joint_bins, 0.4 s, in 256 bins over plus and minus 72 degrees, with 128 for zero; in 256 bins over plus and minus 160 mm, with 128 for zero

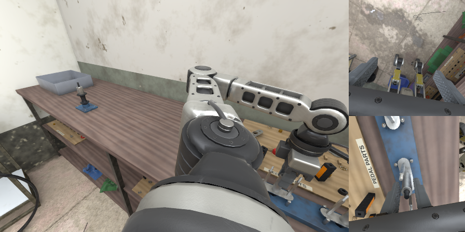R joints 97 77 86 130 91 87 -9, -168 -406 96, -1 0 -100, 30 95 0, 26. L joints 137 21 -114 75 -48 98 -132, 452 108 357, 0 0 -100, 0 -100 0, 110. Torso joints 409. Base. Head -74 32. Camera 64 -87 455, 23 -82 -52, -96 -27 0

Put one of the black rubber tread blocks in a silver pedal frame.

124 128 122 127 122 136 128 61 128 128 128 128 128 128 128 255 128 128 128 128 128 128
